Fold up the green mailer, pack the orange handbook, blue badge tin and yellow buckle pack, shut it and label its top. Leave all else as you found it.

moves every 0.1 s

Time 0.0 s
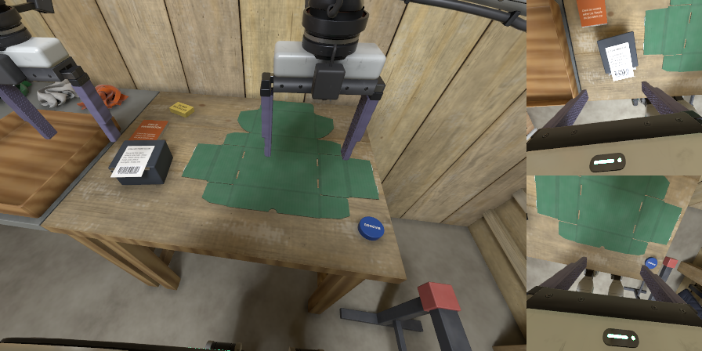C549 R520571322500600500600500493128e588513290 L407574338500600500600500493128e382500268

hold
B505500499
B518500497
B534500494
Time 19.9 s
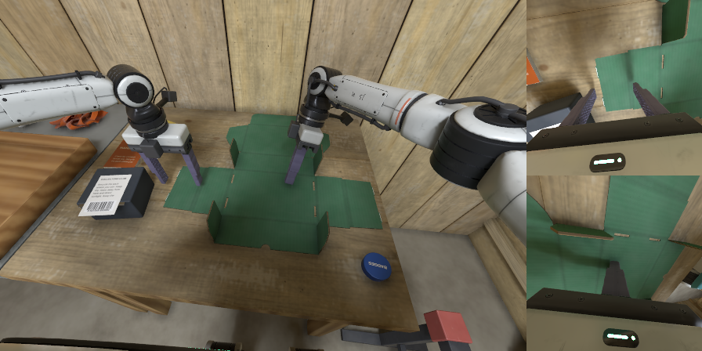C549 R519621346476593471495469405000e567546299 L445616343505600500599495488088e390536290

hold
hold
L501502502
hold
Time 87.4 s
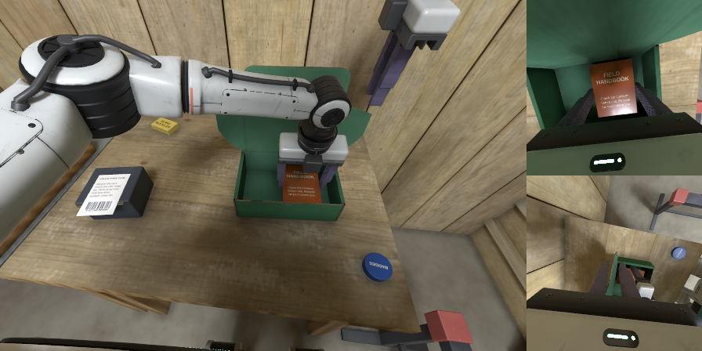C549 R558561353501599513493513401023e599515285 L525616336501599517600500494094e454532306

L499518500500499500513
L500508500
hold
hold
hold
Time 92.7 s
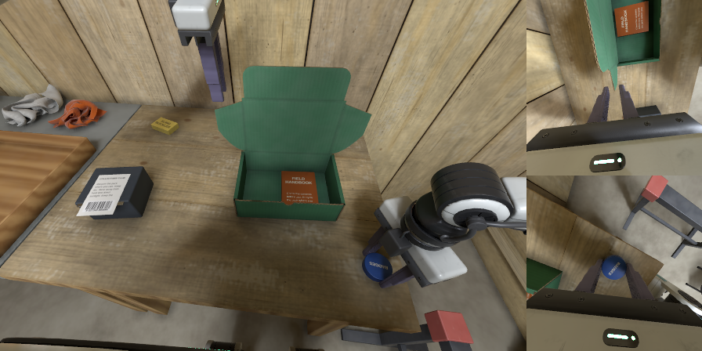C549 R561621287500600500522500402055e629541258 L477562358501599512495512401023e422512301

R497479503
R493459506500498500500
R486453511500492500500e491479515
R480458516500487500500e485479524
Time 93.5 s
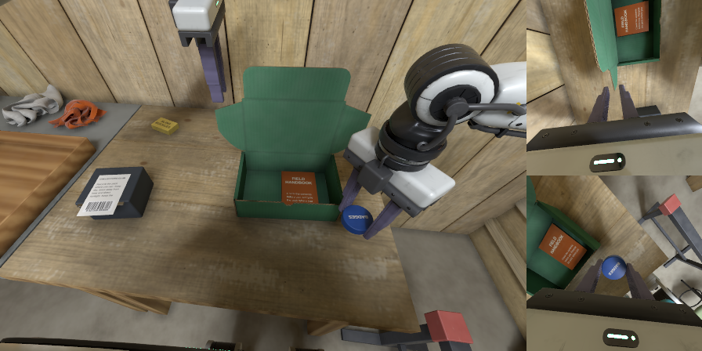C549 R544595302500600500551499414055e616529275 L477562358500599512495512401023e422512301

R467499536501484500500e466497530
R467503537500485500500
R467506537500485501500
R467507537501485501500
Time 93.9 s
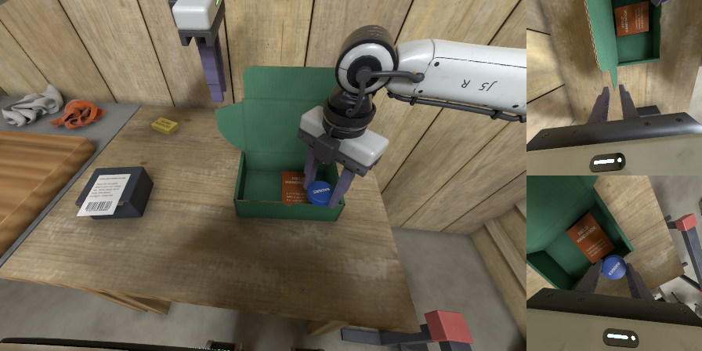C549 R529596318500600499570499428055e600529288 L477562358500599512495512401023e422512301

R467507537501486500500 L500500500
R469506535501487500500
R481504522501492501500
R494502508
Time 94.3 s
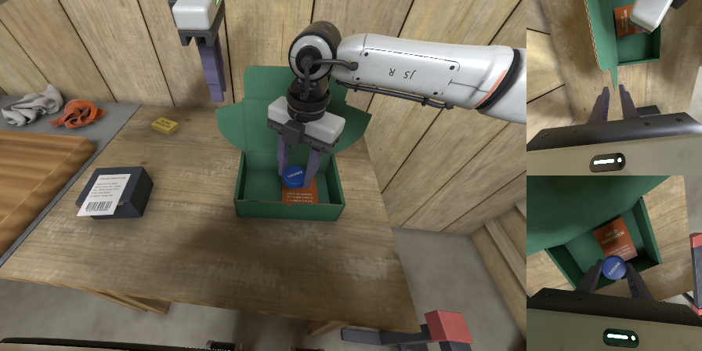C549 R519598330500600499580499440055e585531295 L477562358501599512495512401023e422512301

hold
R501500500501500500500
R501503501501500500500
R501517501
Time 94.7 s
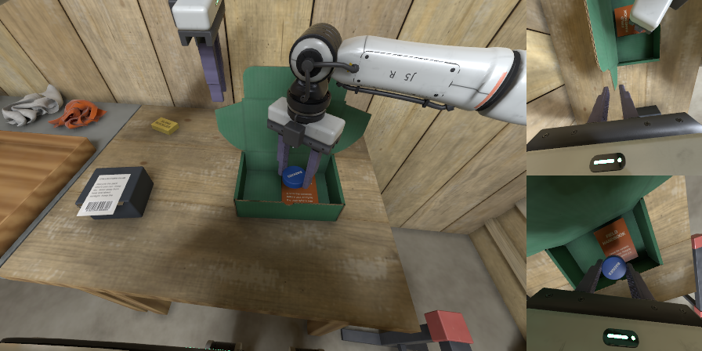C549 R519599330500600500580500440055e585531295 L477562358501599512495512401023e422512301

R501532500
R501538499
R500535499
R500526499
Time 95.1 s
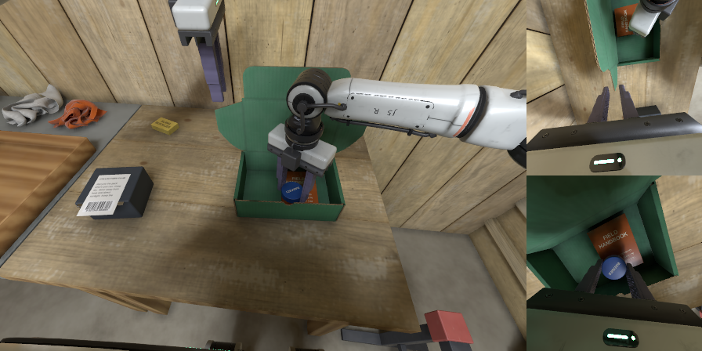C549 R519615330500600500580500440055e585539295 L477562358501599512495512401023e422512301

R500515500500500500514
R500507500
R500502500
hold
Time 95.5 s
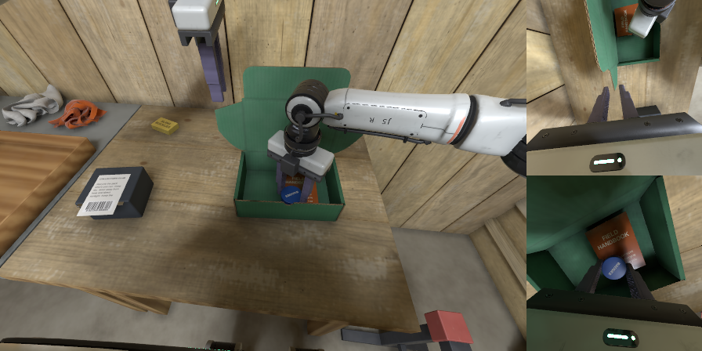C549 R519618330500600500580500440065e585541295 L477562358501599512495512401023e422512301

hold
hold
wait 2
R500480500 L480503502503494497508
R501459500 L460507504506488493517
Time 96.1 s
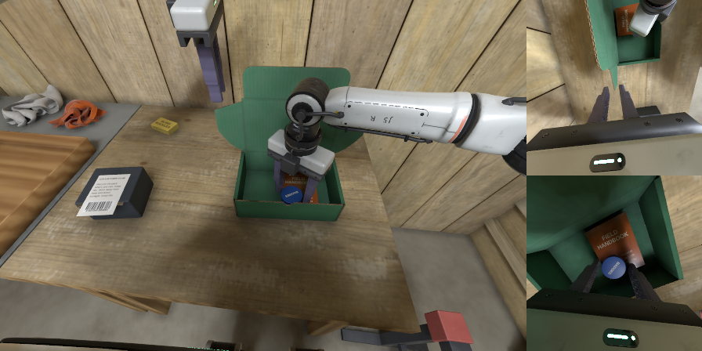C549 R519614330500600500580500440069e585539295 L474562358501599514498514401023e418512300

R504450498500501500500 L450508504507486490500
R510453495500503500493 L451508504507486490524e446512475
R520458492501509500500 L453508504507486491500
R528464489501515500487e526478486 L453508505507486491508
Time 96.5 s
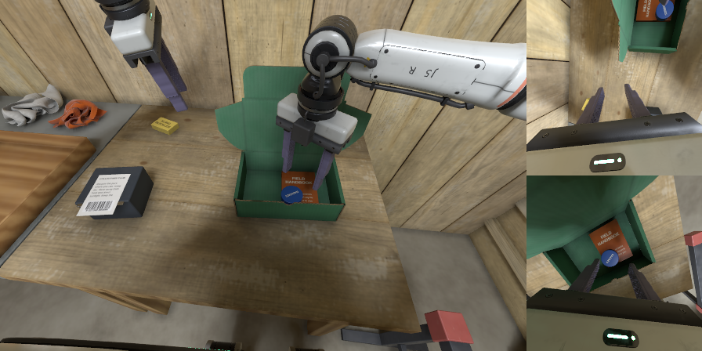C549 R524594328500600501576501435069e591529293 L453566360511596526522523405049e394518290

R533467486502518500500 L455509508507486491500
R535468485502518500488 L458512511507486491508
R535470488501518500500 L464515516506486491500
R534471493501518500494 L469518522505487489508
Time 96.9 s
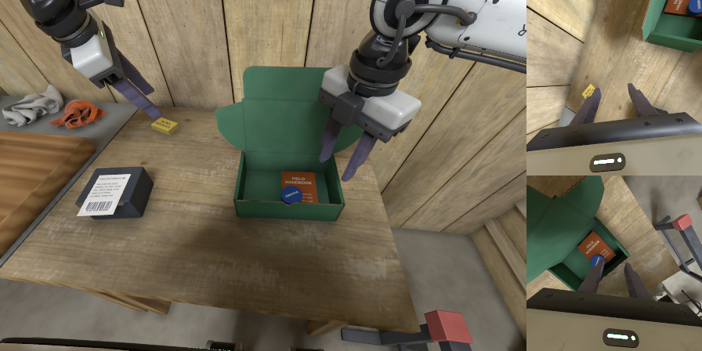C549 R538580322500600505555504417049e604522284 L435571365518590539545528415065e380526279

R530474502502518500500 L475522528505488488500
R526476511502518501494 L479525532505488487509
R522480522501518501500 L483527536505488487500
R518483532502518501493 L485528539505488487508e504513506
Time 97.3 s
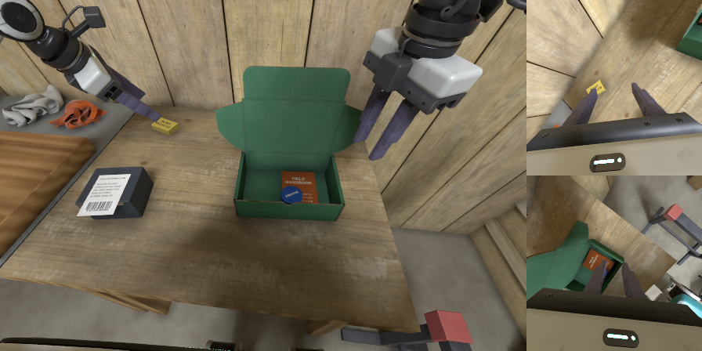C549 R550569326500600508530507405037e610519279 L425581379527583549564522427082e378533277

R513486541502518501500 L486529540505488487500
R511487546502518501494 L486529539505488487508
R510487549503518501500 L486529539505488487500
R509488546503517501500 L487528540505489486508
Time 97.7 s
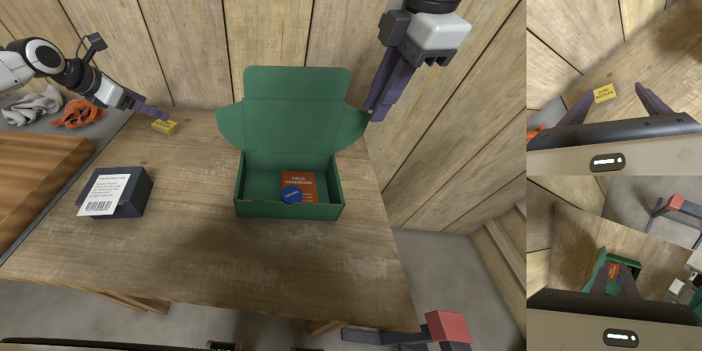C549 R556563345500599510503510401024e602516283 L419594396533574559580512441098e382541282

R505493529502510500500 L487528540505489486500
R502498511502503500500 L487527538505489488500
L493516523503493493500
L499505508
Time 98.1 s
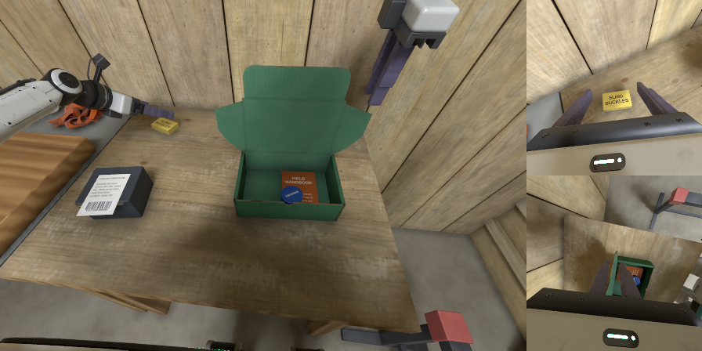C549 R557561353501599512494512401024e598515286 L414604410536564568588501453106e392551289

L501499502501499500500
hold
L501500500
hold
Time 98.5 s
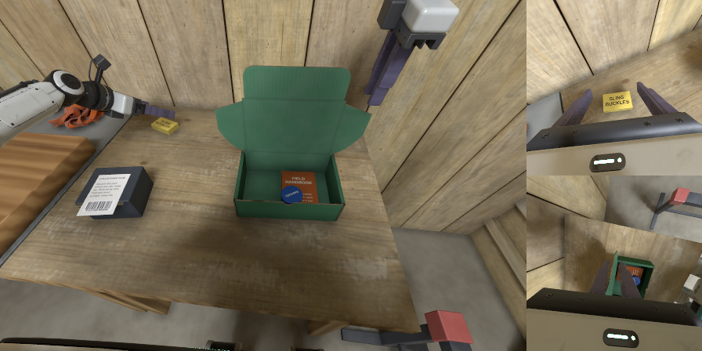C549 R557561353501599512494512401024e598515286 L414604410535564568589501454106e392551289

L500503500
L501521499
L501538498499500499500
L501536499
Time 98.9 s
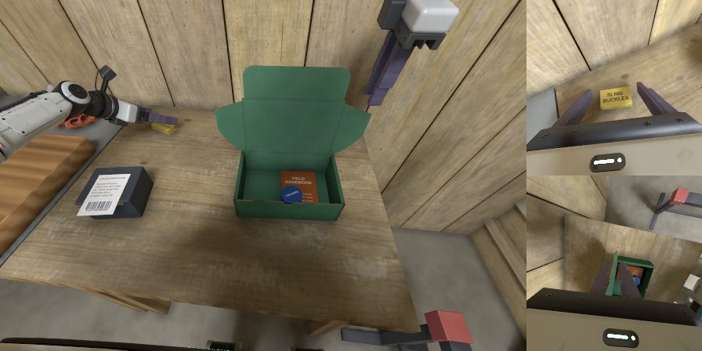C549 R557561353501599512494512401024e598515286 L414610410535564568589501454106e394556290

L500523500
L500510500
hold
hold
L500500500500500500471
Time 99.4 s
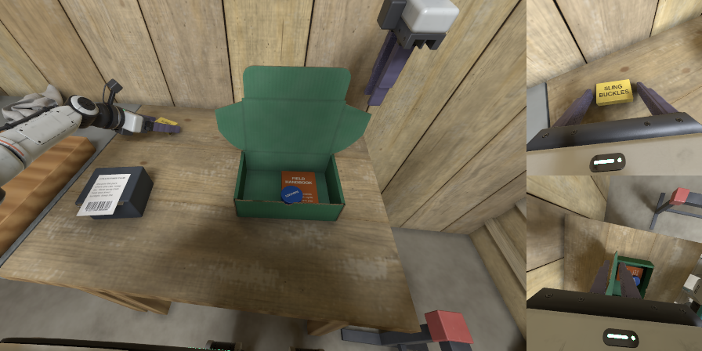C549 R557561353501599512494512401024e598515286 L414619410536564568589500454106e396559291

hold
hold
hold
hold
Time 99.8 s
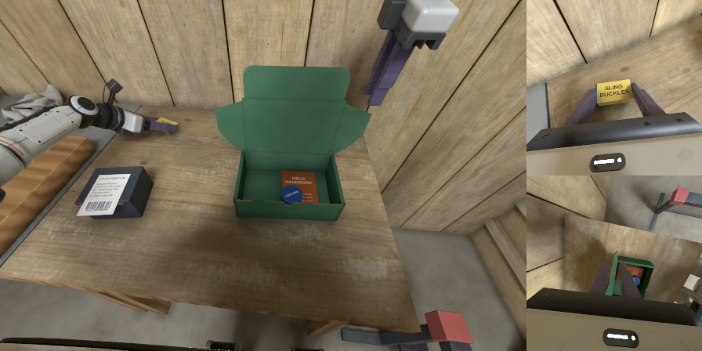C549 R557561353501599512494512401024e598515286 L414619410536564568589500454079e396559291

hold
L505480494e483483493
L512462485500499501500e467470483
R500500499 L519465474499497501500
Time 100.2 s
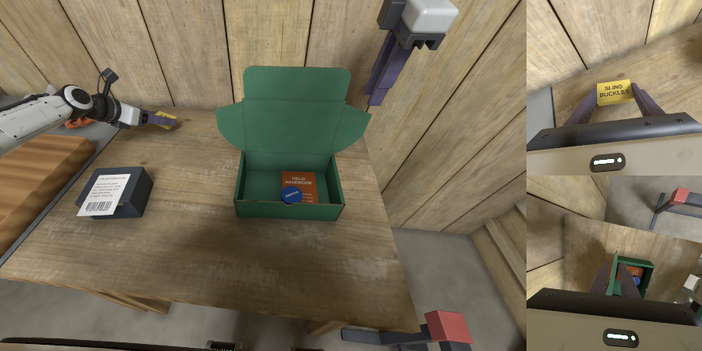C549 R557561353501599512494512401024e598515286 L416611407535564568589501454079e389552287

L526479467499496500500
L531486463499496499500
L534488460499496499500
L535488458499496499500
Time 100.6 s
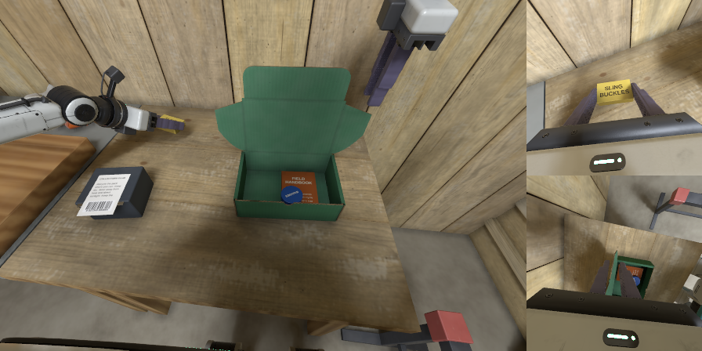C549 R557561353501599512494512401024e598515286 L430603389529565570592501461079e378542277

L534488458499496499500
L534488460500496499500
L533488461500496500500
L533488460499496500500
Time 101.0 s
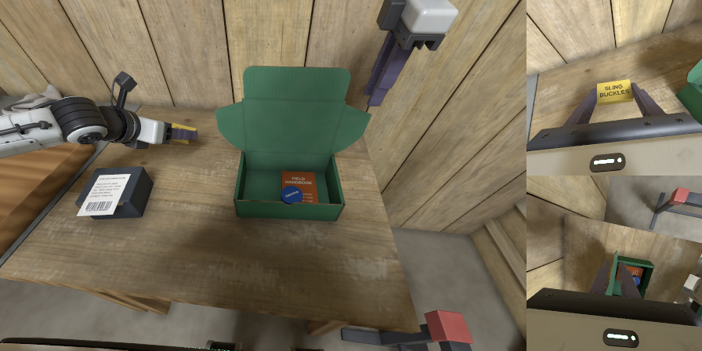C549 R557561353501599512494512401024e598515286 L444597371524565572594501467079e374542272

L533487460499496499500
L533488461499496499500
L535490461499496500500e508499513
L539491465499496500500e517497524
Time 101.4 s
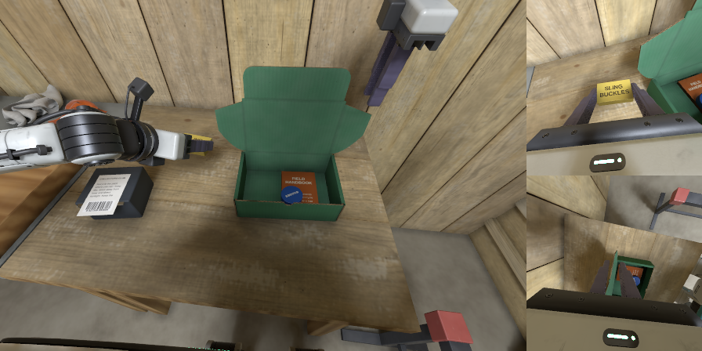C549 R557561353501599512494512401024e598515286 L459593354520565573596500473079e376542274

L542493471500496500500
L546496479500495500500
L550500486500495500500
L553502493500496500500e557506543
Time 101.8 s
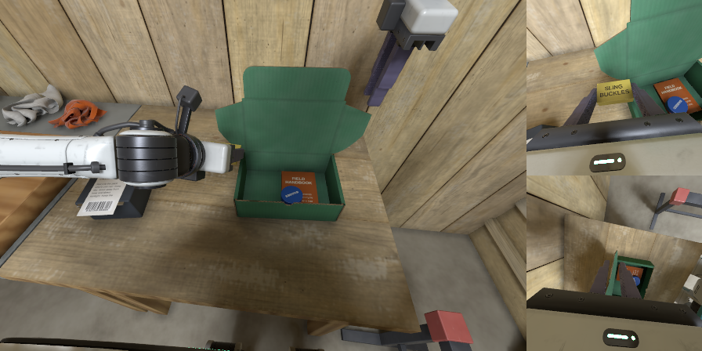C549 R557561353501599512494512401024e598515286 L480591345515565574598500481079e391544291

L553504498500496500500e560505537
L552505501500496500500e559508529
L552506501500496500500e561510522
L553505500501496500500e561507517
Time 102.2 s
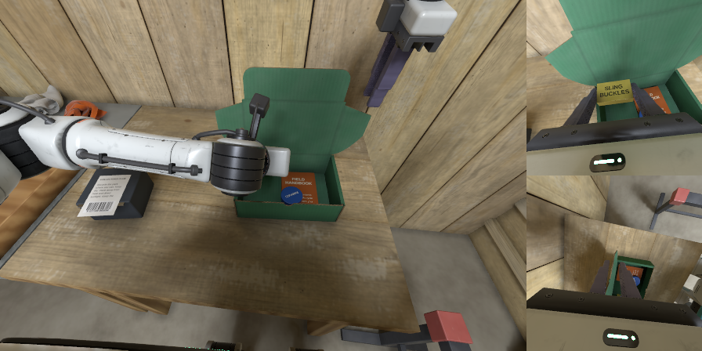C549 R557562353501599512494512401024e599516286 L502594346509565575599500488079e418547304

L553505500501496499500e561505511
L553504501501497499500
L551504501501497500500
L535503500500498500500
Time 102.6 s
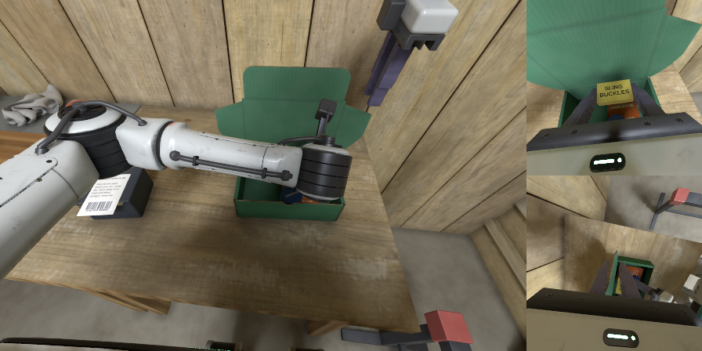C549 R557561353501599512494512401024e598515286 L524596346505564576600501493079e445550306

L514501499
hold
hold
hold
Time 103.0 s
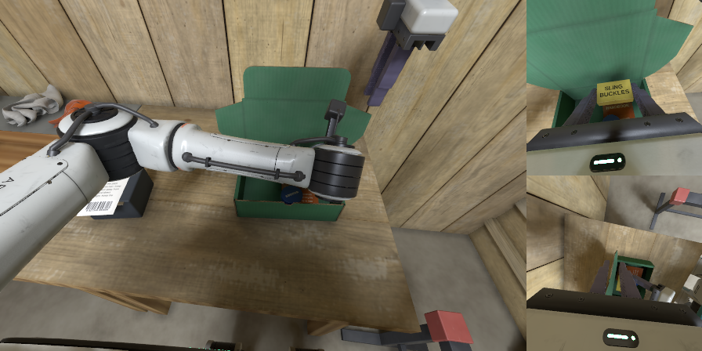C549 R557561353501599512494512401024e598515286 L526596346505565576600500494079e448550306

hold
L499517500
L499534501e501515497
L500539501e502517496
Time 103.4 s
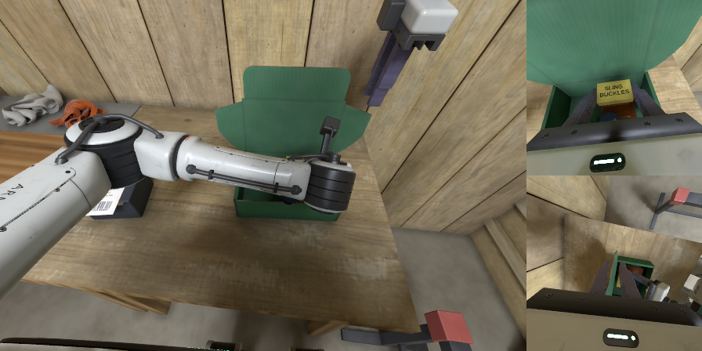C549 R557561353501599512494512401024e599515286 L525605346505565576600500494079e448553305

L501535500e503515496
L500526499
L500515500500500500514
L500506500
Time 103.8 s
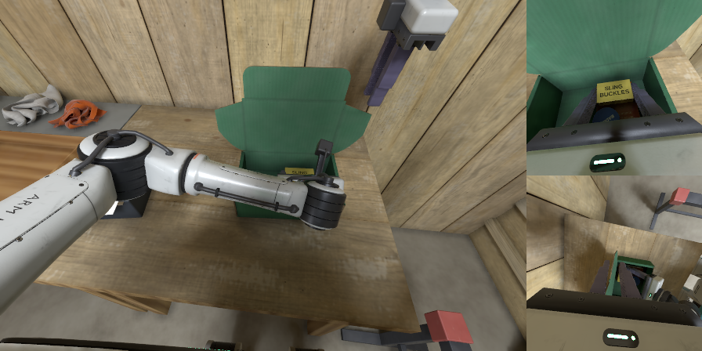C549 R557561353501599512494512401024e599515286 L526615346505564576600500494079e449559304

hold
hold
L500500500
hold
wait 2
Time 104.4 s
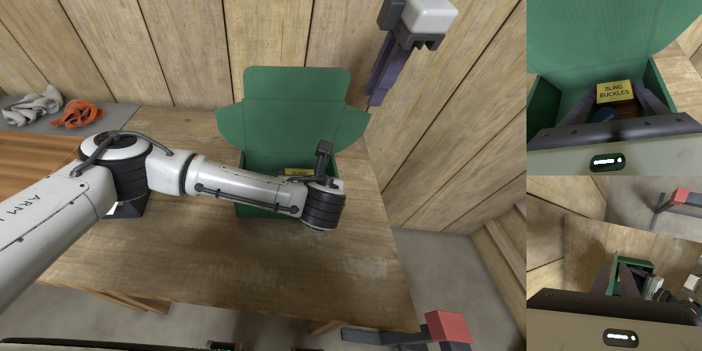C549 R557561353501599512494512401024e598515286 L526615346505565576600500494093e449559304

L500480500
L498461499500500500494
L489462494497505504500e485476507
L478474489494511509489e472474507
